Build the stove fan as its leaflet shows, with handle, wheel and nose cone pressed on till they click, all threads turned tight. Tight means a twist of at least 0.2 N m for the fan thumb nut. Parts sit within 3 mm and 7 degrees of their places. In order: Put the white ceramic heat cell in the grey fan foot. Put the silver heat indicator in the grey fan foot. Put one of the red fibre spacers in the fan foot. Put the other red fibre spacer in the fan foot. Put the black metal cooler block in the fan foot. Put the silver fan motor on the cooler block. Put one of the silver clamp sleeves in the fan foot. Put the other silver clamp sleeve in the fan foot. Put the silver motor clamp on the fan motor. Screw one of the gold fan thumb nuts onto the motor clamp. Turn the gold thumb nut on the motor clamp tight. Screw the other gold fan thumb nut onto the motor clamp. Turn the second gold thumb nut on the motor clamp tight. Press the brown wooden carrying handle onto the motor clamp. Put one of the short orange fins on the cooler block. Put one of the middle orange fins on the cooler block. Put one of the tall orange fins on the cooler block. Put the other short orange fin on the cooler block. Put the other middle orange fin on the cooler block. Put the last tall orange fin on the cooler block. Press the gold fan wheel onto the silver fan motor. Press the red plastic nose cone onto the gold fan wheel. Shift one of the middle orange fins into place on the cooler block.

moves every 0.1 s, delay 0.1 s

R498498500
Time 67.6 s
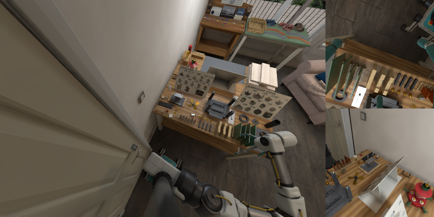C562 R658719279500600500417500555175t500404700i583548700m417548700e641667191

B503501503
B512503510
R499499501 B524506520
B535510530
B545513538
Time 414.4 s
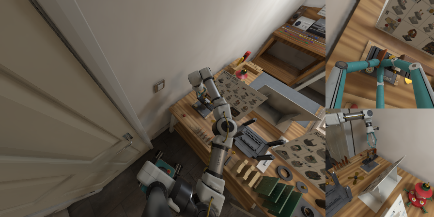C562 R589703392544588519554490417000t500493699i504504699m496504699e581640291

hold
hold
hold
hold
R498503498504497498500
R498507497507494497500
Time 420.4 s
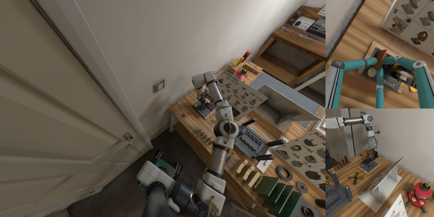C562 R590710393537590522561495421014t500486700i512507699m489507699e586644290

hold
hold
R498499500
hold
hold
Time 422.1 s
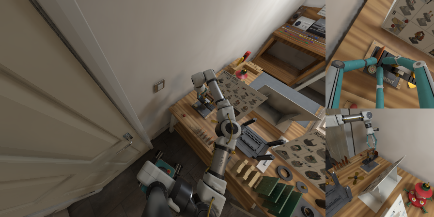C562 R588703391537590522561495421014t500486700i512507699m489507699e587640289

hold
hold
R496497491
R493495481500500499500
R491496466502500497500
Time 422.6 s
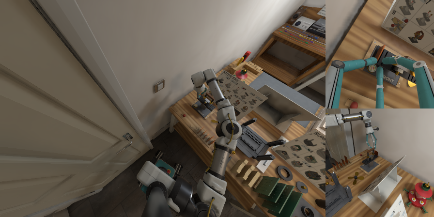C562 R587702389537590522561495421014t500486700i512507699m489507699e589640287

R489499453503500496500
R488503442504500494500
R487507435504501493500
R487509432505501492500
R487510431506501492500
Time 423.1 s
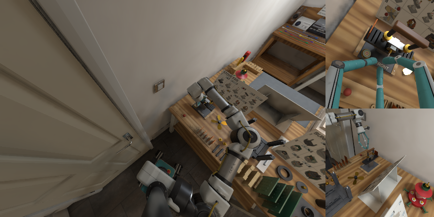C562 R583704367545585528560495420014t500486700i512507699m489507699e604635276

R488512430506501491500
R489514430506501491500
R490515431507501490500
R490516432507501490500
R491517432507501490500e502489495
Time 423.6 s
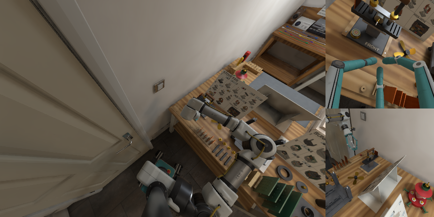C562 R579710337556574537559496419014t500487700i512507699m488507699e612633268

R492519433506502491500e490475500
R494521433506501491500e481464505
R497523434505501492500e474469511
R502524441504501493500e473476514
R507525451503502495500e480491514
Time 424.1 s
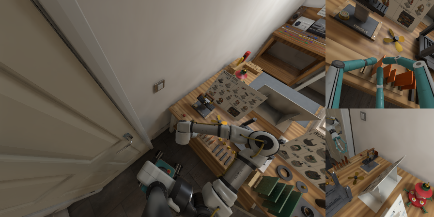C562 R578718313564564543558496419014t500487700i512507699m488507699e605623271

R511523468e492502508
R512519483e501507502
R509512493
hold
hold
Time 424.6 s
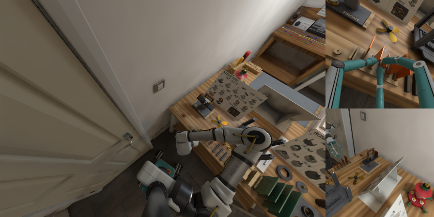C562 R583725305566561543557496418014t500487700i512507699m488507699e603624273

hold
hold
R505505503501500500500
R510510506
R513512508502500501500
R512511508
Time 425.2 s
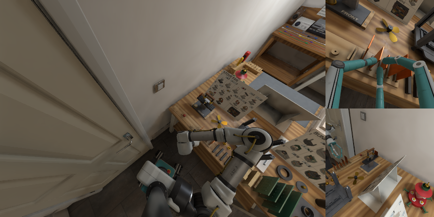C562 R586727307566561543557497418014t500487700i512507699m488507699e605625272

R510509507
R508507506
hold
R502502502
hold
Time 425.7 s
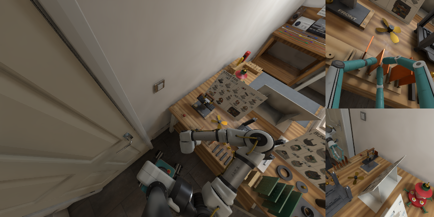C562 R589731309566561544557498418014t500487700i512507699m488507699e607627270

Rt500504500i499499501m502498500
Rt500506500i497498501m504497500
Rt500506500i496498500
Rt500506500i495497500m504498500
Rt500501500i495497500m500500499
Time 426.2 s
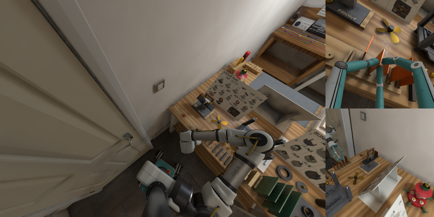C562 R589731309566561544557498418005t500492701i508505700m492505700e607627270

Rt500500499i495497499
Rt500503499i498498499m501499500
Rt500510497i492494496m509494497
Rt500516494i485490492m517490493
Rt500520492i479486489m520487490
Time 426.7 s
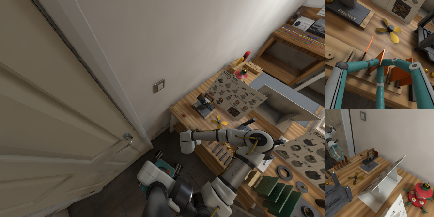C562 R589731309566561544557498418001t500493700i505505699m495505699e607627270

hold
Rt500518493i481486490
Rm517487492
Ri482485490
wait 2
R498493499
R498486499
R498480499
R499477500
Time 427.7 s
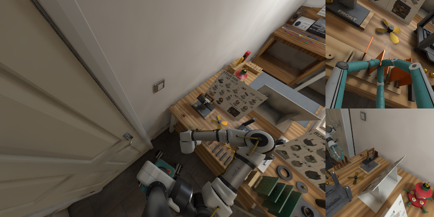C562 R589728309566561544557498418000t500494699i504505699m496504699e608624269

R499478500
R499479500
R498486499
Ri483485491m516486492
R498496500
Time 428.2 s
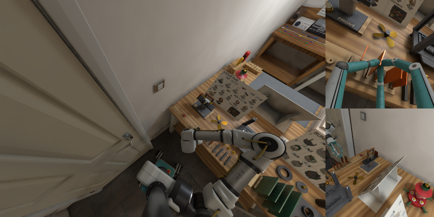C562 R589721309566561544557498418000t500494699i504504699m496504699e609619265

hold
hold
hold
R497489500e501491494
R494478500e497483491
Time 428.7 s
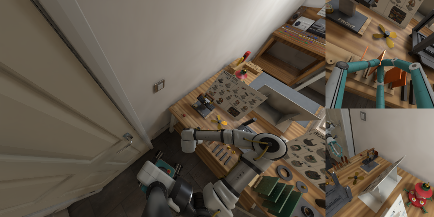C562 R589720309566561544557498418000t500494699i504504699m496504699e608619265

R486463501
R477454502501499499500i484484491
R467451508
R460452515501499498500
R459456526501499497500
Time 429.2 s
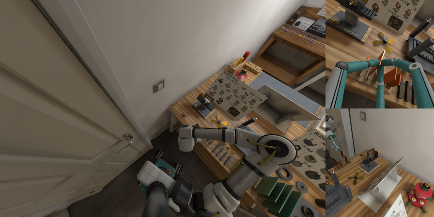C562 R580703312566560545558498418000t500494700i504504699m496504699e602608263

R461462536502499497500e468481514
R469469546502499497500
R478476554503499497500m514486492
R489482561503499497500
R498487564503498497500
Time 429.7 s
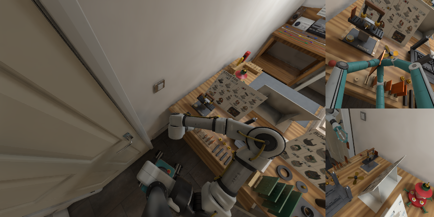C562 R569691331568557547558498419000t500493700i504504699m496504699e591603270

R505492565503498497500
R511496565503498497500
R516499564503498497500
R520501563503498497500e497516513
R524504562503497497500e499517512
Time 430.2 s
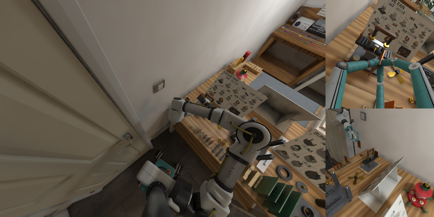C562 R574689358569553550559498419000t500493700i504504699m496504699e587608276

R526505561e498519513
R528509560503498498500
R529511558503498498500
R527516551i481488490m518489491
R524518543502498498500
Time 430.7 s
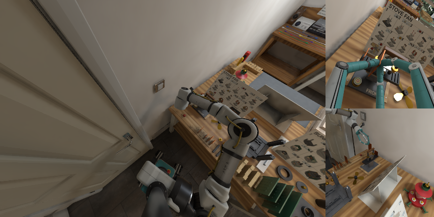C562 R586693382570549552561499421000t500494700i504504699m496504699e586617281

R517520528
R509519516
R503513506
hold
hold
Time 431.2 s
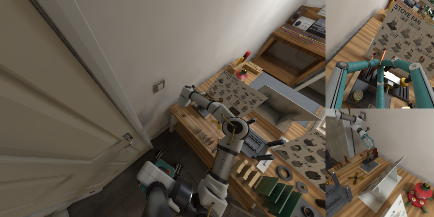C562 R591699389570548554562499421000t500494699i504504699m496504699e585624285

hold
hold
R499504500502499500500
R499508499504498500500
R499508499
Ri482486490m517487491
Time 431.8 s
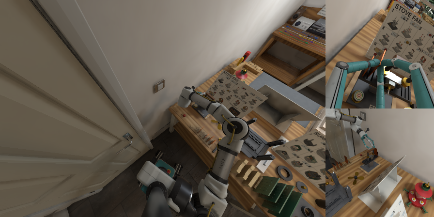C562 R591701390569547556563501422000t500494699i504504699m496504699e586625284

hold
hold
hold
R498499499501500499500
R498501499
R498503499
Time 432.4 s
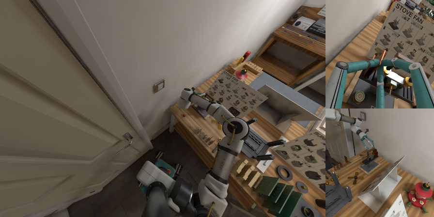C562 R591702390569545557563502423000t500494700i504504699m496504698e586625285

R498503500500500499500
R498502499
R497500499499500500500
R497500498499500501500
R499499500497500504500
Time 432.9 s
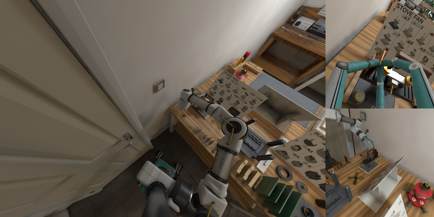C562 R591704389569545557563501423000t500494700i504504699m496504698e586626285

R502499502495500507500
R504499504494500508500
R503500505495500507500
R501500504496500505500
R500500502
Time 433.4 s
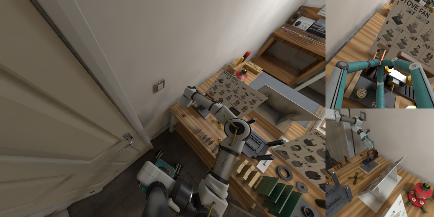C562 R591705390564555553563502422000t500494700i504504699m496504698e589627284

R500500500
R500500499
R500499499
hold
Ri481487490m518488491
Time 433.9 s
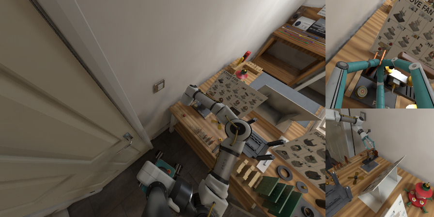C562 R592705391563557553563502422000t500494700i504504699m496504698e590627284

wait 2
R499499499t500509497i490493496m509494496
Rt500499500i500499500m500499500
Ri501500500m499500500
Rt500499500i501501500m499501500
Rt500499500i502501500m498501500
Rt500498500m498501500
Rt500494499i505502499m495502500
Rt500495499m495501500
Rt500497500i504501500
